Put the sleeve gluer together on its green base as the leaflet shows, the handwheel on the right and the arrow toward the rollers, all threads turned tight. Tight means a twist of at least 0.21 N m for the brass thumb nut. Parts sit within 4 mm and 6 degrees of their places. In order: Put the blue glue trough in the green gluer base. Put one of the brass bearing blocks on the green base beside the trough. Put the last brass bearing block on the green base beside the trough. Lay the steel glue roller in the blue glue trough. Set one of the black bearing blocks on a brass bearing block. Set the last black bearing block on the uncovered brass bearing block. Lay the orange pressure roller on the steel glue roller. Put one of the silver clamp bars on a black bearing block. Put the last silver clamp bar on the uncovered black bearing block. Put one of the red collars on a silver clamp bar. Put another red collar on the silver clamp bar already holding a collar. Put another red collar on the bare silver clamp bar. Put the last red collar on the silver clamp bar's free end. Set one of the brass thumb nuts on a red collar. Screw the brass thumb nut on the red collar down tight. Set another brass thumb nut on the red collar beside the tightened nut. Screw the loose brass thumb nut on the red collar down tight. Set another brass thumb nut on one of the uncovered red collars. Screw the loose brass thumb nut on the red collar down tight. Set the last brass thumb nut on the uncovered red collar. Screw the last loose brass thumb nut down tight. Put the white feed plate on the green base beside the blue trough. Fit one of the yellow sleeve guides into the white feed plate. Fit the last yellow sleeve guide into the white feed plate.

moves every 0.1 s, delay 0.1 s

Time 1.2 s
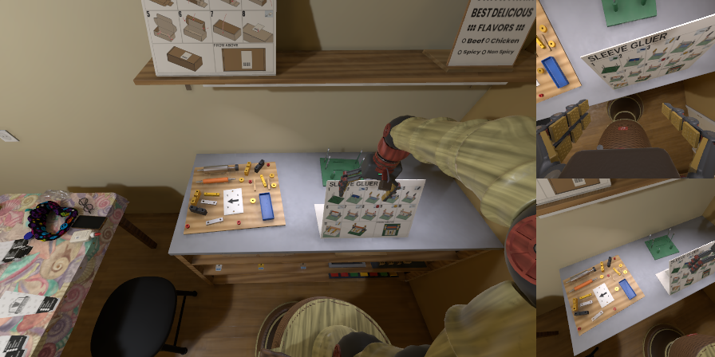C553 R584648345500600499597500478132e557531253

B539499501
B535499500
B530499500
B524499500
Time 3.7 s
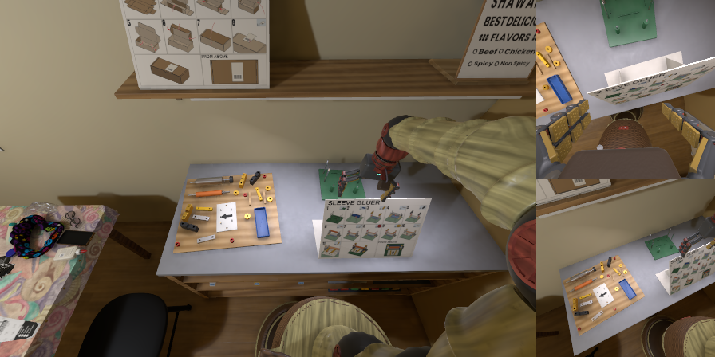C553 R581647345500600499598500478132e556530254

R449498506500497500500
R443498506501496501460
R442499507501496501460
R442499507500496501465
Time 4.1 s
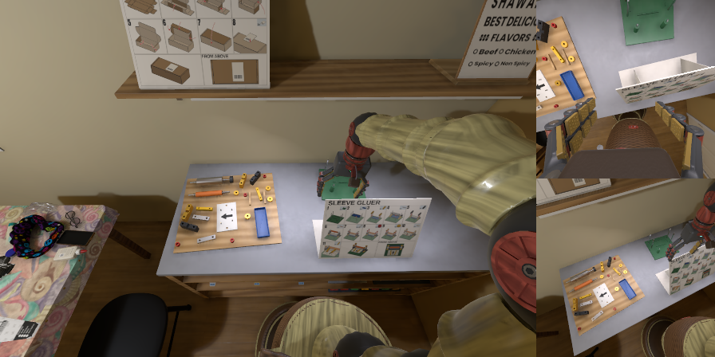C553 R561647348501600499599499483109e553530254

R442499507500496502500
R442498508500496502500
R443499507501496502500
R442498507501496501500
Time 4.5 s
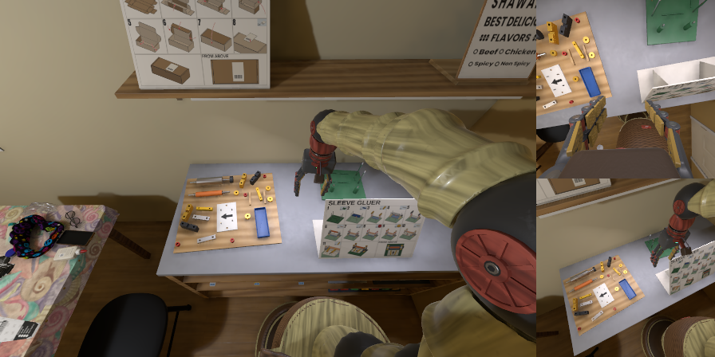C553 R537647352501600499599499489078e549531257

R442500506500496501500
R443504507500495502500
R445511507500495502500
R449521507501495502500
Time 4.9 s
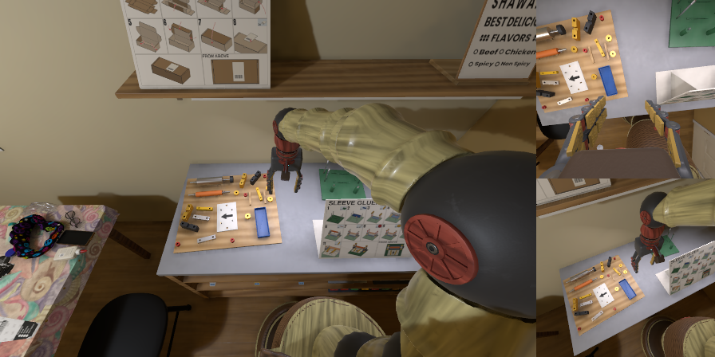C553 R513649355501600499600499495078e543533263

R455531506501495501500
R466543504500494501500
R476550503500494501500
R487556501501495501500
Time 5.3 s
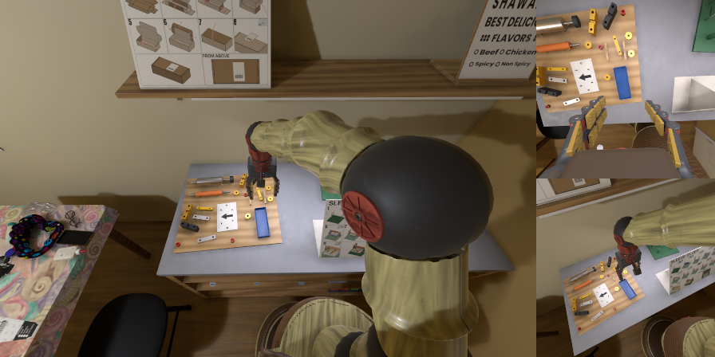C553 R497663357501600499600499503078e534538273

R494557500501496501500
R500556499501496501500
R502553499501496501500
R502547499501497501500
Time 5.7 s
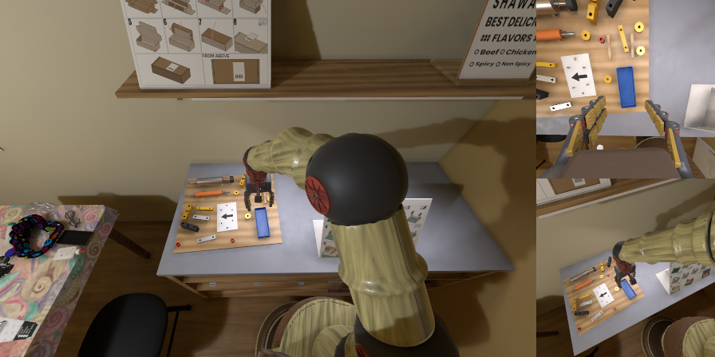C553 R494686358501600499600499509078e528546284

R502540499501497501500
R502532499
R501526499501498501500
R501518499
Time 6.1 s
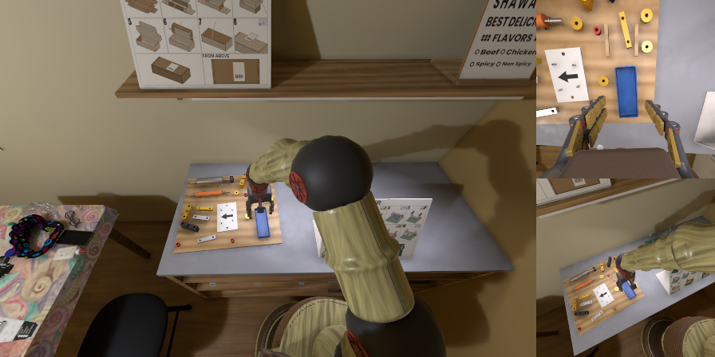C553 R494702357500600500599500512078e524553292

R501512499500499500500
R501504499
hold
hold
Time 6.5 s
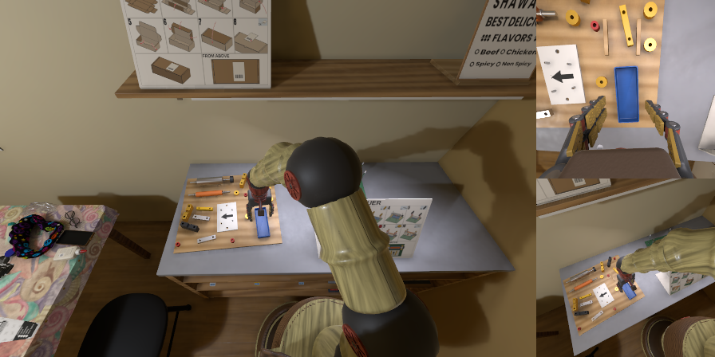C553 R494707357500600500599500513078e523557295

hold
hold
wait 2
R502507500
R503517500
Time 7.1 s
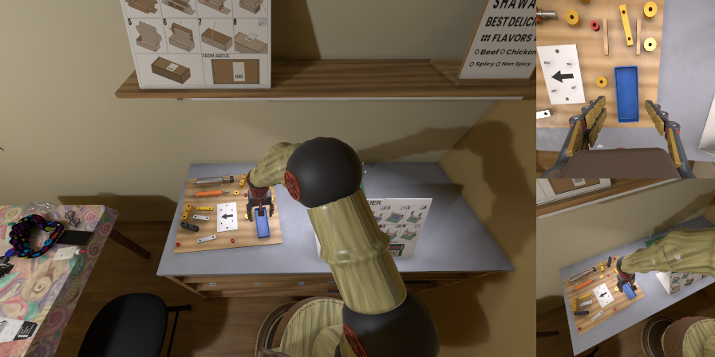C553 R494707357500600500599500513078e523557295

R504525500500499500500
R503525501
R503523500
R501519500
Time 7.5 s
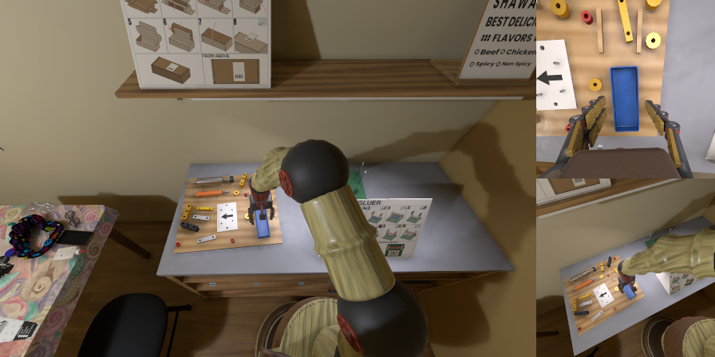C553 R495718358500600499599500514078e521562300

R501514498
R501509498
R501504498
hold
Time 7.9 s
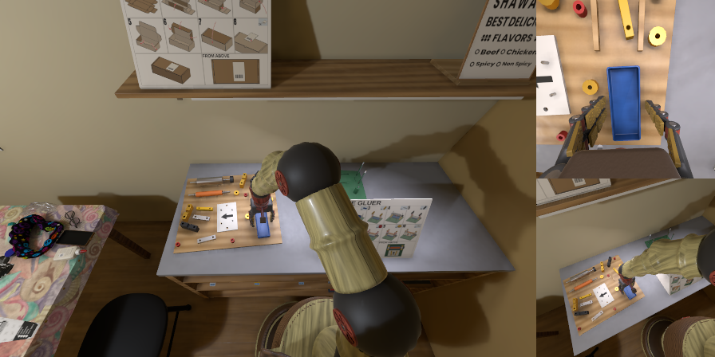C553 R495724358500600500599500514078e520566303

hold
R500498499500500500478
hold
hold
hold
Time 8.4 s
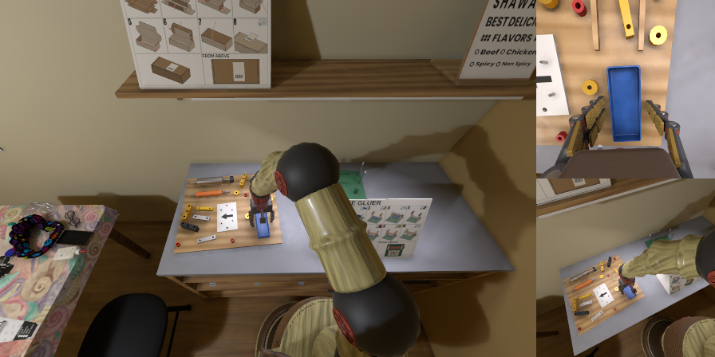C553 R495724358500600499599500514077e520567304

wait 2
R501498499
hold
R501498499501500500496
hold
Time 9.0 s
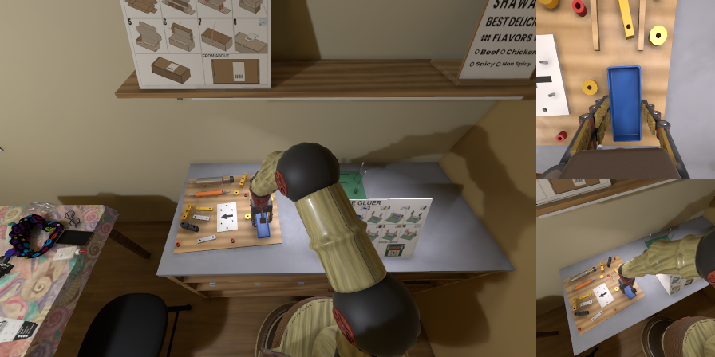C553 R495724358500600500599500514059e520567304

hold
hold
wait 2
R501486499
R501473499
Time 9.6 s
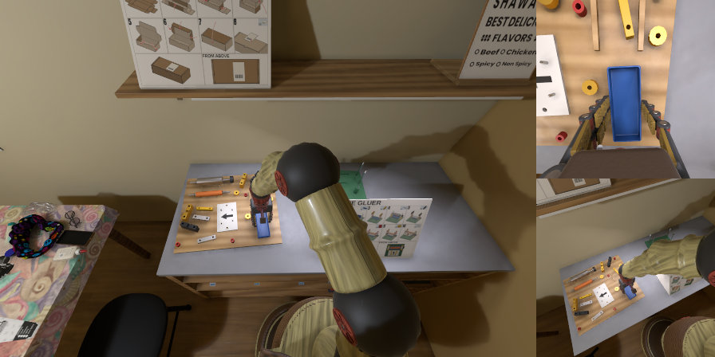C553 R495724358500600500599500514059e520567304

R501461499
R503460499
R509463504500497500500
R517470509499494500500
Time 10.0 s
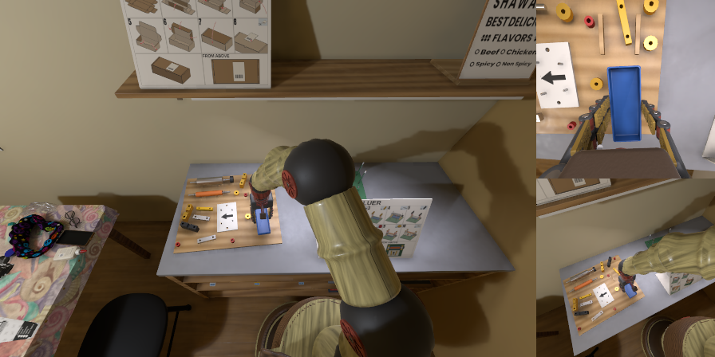C553 R496712358500600501599500514059e523559297

R527479516499491500500
R535484522500488500500
R543485525500486499500
R548484527501484499500
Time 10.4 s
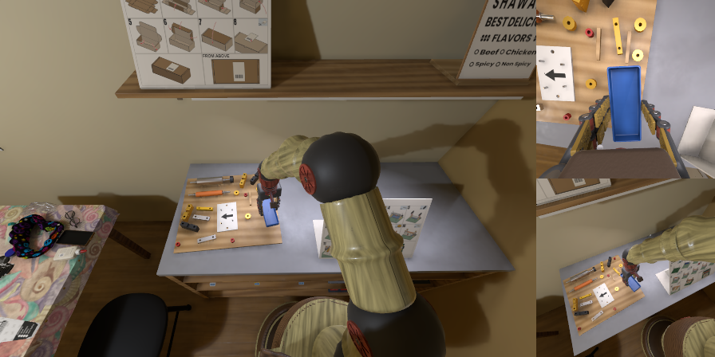C553 R505702364499600500597501526059e530555296

R549483528501483499500
R549484528501483499500
R549484529500483499500
R549485529500483499500
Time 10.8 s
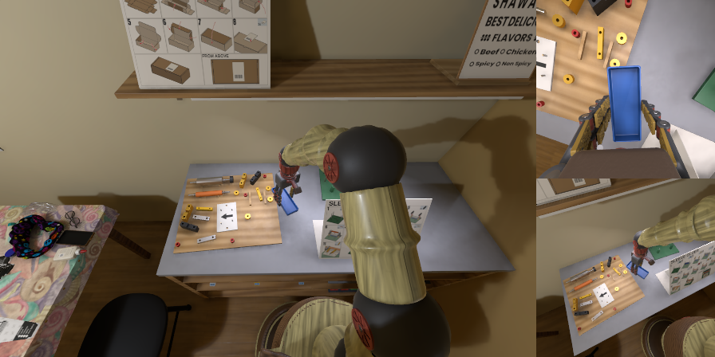C553 R524697376499600500588501548059e539554299

R549486530501484499500
R550487529501484499500
R550489528501483499500
R550490529501483499500
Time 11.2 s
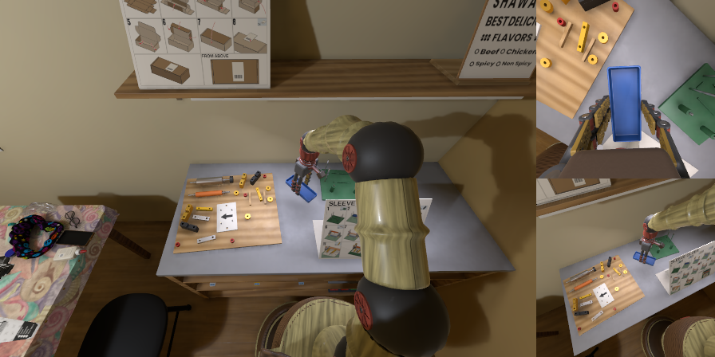C553 R544692388499600500574501567059e548557304

R550492530501483499500
R550494530501483499500
R550495529501483499500
R550497529501483499500
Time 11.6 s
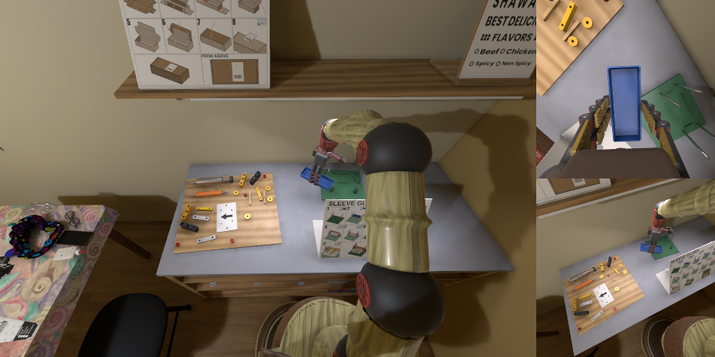C553 R564689400499600500556501583059e557562311

R550497529501484499500
R550498529500484499500
R548498528501484499500
R545499527501485500500
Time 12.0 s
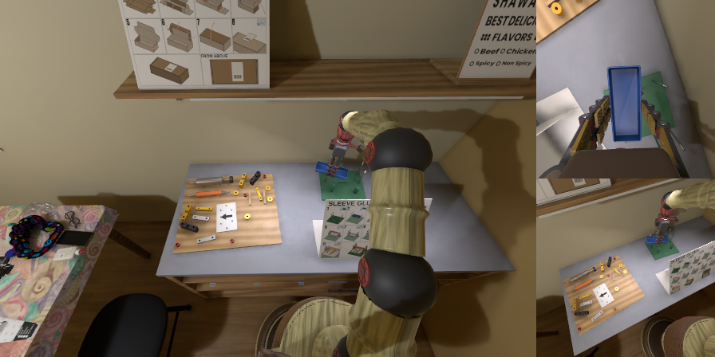C553 R584689412500600499535501594059e567572319

R540498523501487500500
R535497520501488499500
R529498516501490499500
R523498512501492499500
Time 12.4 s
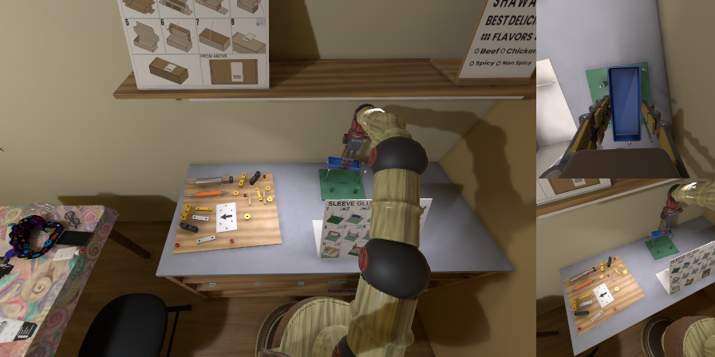C553 R600689422499600499515501599059e575583325

R516498508501495500500
R511498505501497500500
R505498501
hold
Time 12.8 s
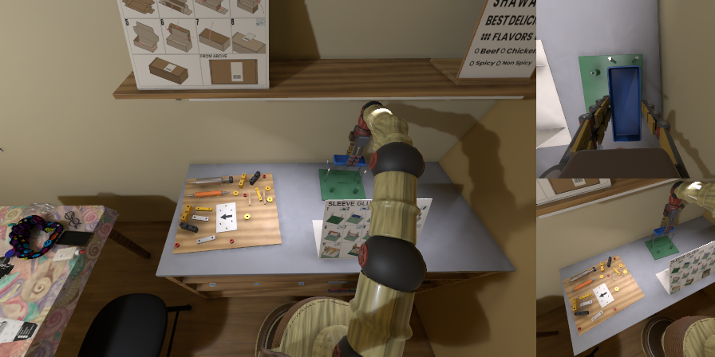C553 R608689427499600500507500600059e579590328

R500498499
hold
hold
hold
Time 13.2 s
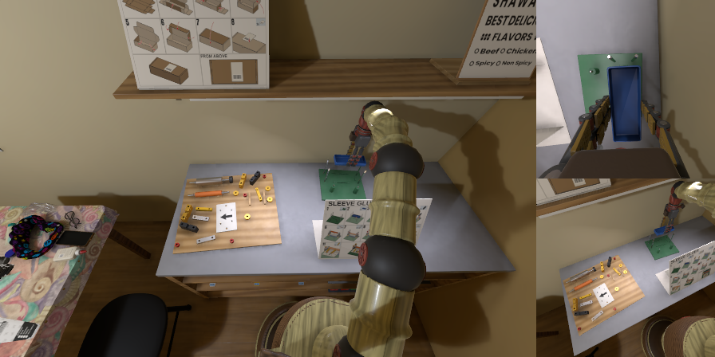C553 R609689427500600500507500600059e579590329

hold
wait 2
R497509497
R494520497499501501500
R495531497
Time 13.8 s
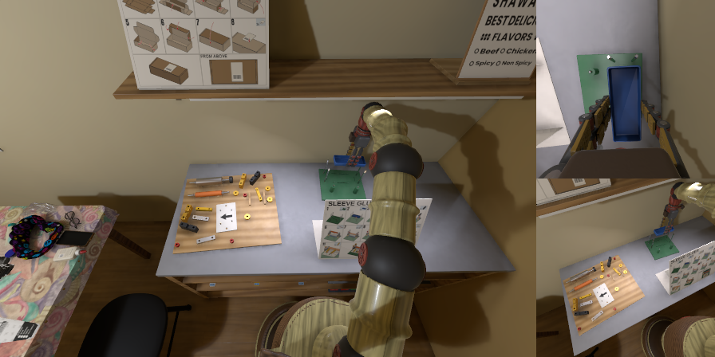C553 R608691427499600500507500600059e579591329

R498534499
R500537498
R501535498
R501531498
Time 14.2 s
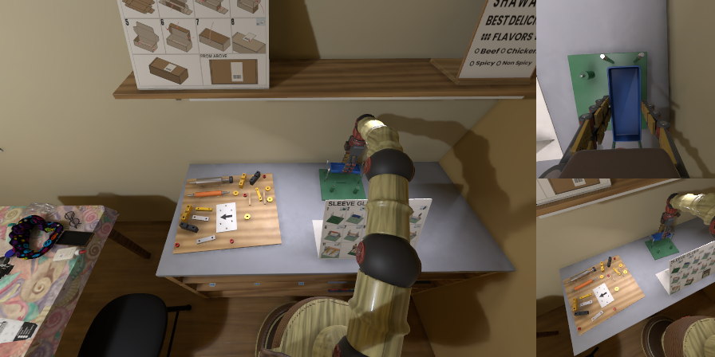C553 R607706427499600499508501600059e579598331

R500525499
R500517499
R500511498
R500504498
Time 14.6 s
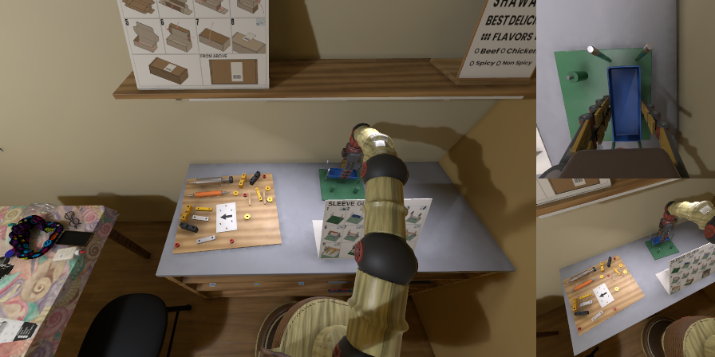C553 R607716427499600499508501600059e580604333

hold
hold
hold
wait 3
R501503498
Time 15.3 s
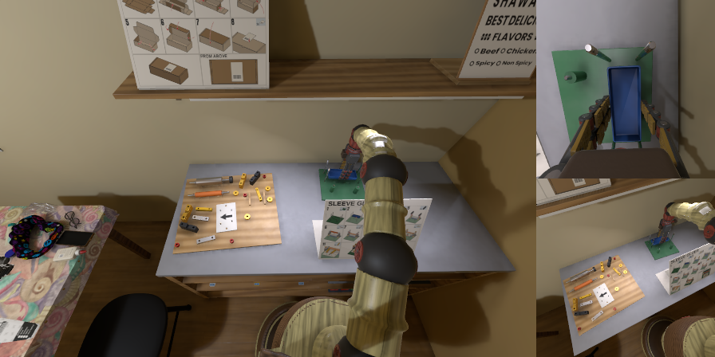C553 R607718427499600499508501600059e580605333

R502508498
R502510498
R501507498
R500504498
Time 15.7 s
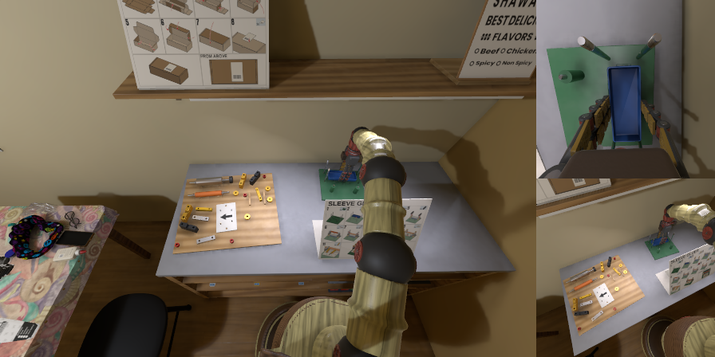C553 R607721427499600499508501600059e580607334

R499504498
R500504499
R500506498
R500506498
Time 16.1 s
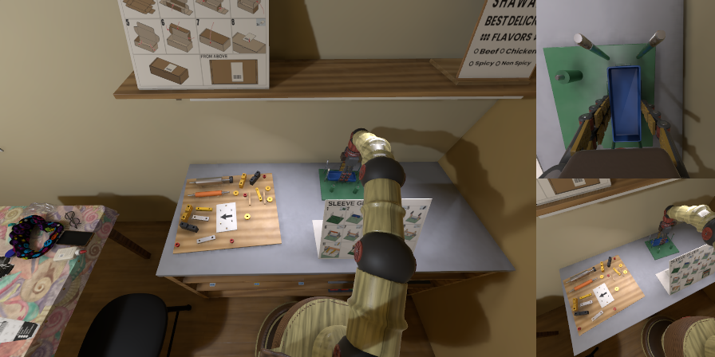C553 R607722427499600500508500600060e580608335

hold
hold
hold
hold
hold
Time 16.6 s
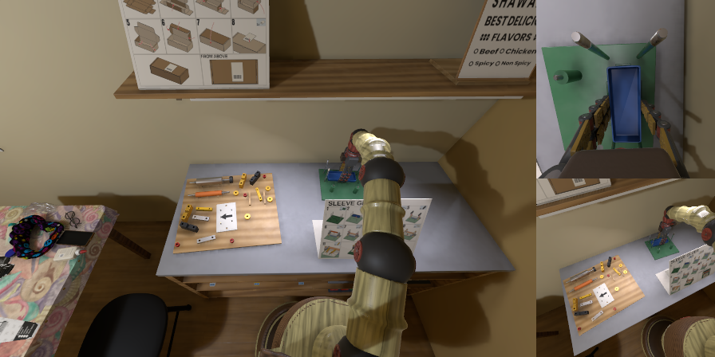C553 R607723427499600500508500600060e581609335

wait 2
R500502498
R500501497
hold
R499501496
R499502495
hold
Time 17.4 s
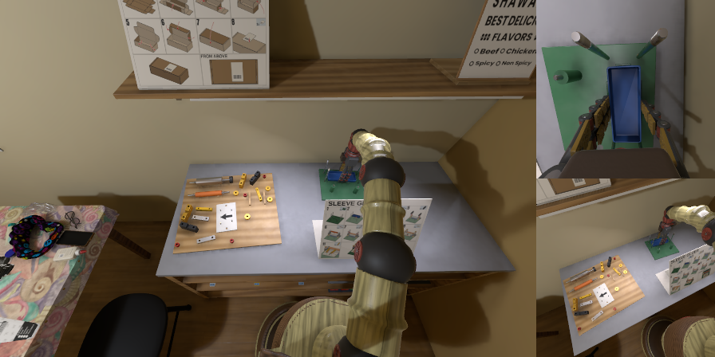C553 R607723427499600500508500600060e580608334

R500503496
hold
R500502498
hold
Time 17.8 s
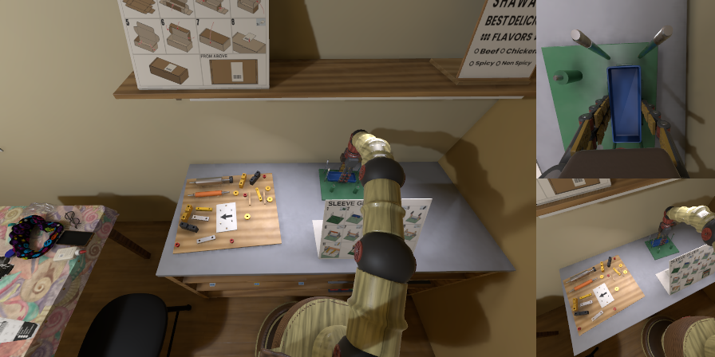C553 R607724426499600499508501600060e581609334

hold
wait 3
R500500497500500500510
hold
hold
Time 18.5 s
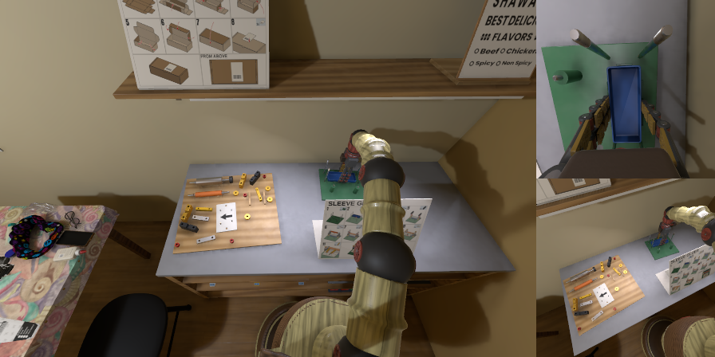C553 R607724426499600499508501600059e580609334

hold
R500500498
hold
hold
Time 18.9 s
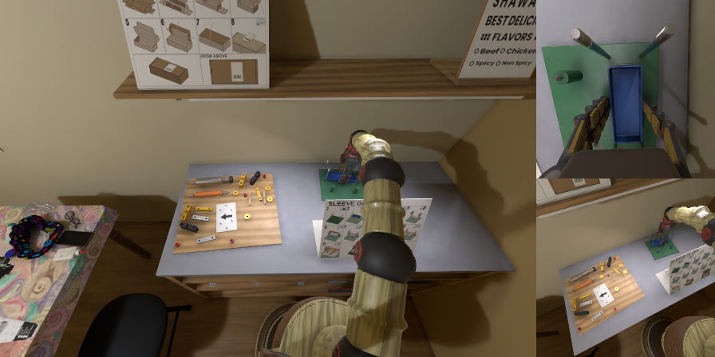C553 R607724426499600499508501600069e580609334

hold
R500487498
R500474498
R500461499
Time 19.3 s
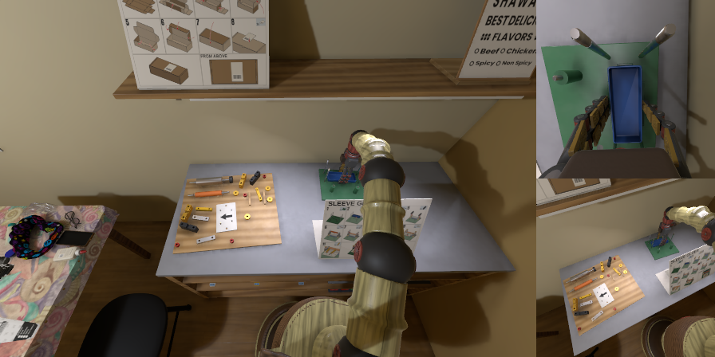C553 R607724426499600499508501600070e580608334

R500457498
R500456498
R500457499
R500459499
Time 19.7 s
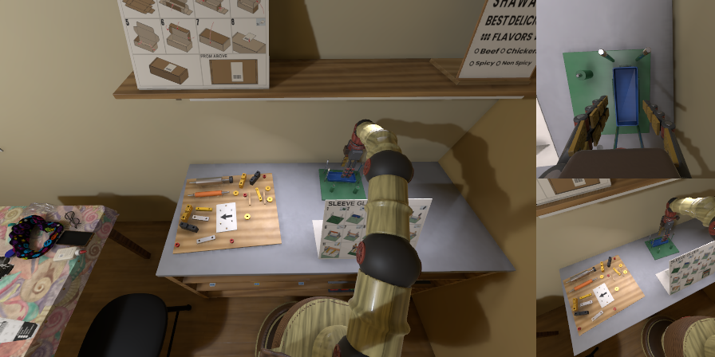C553 R607708426499600500508501600070e580598331

R498461498500500500532
R493468495
R485476491
R475487486
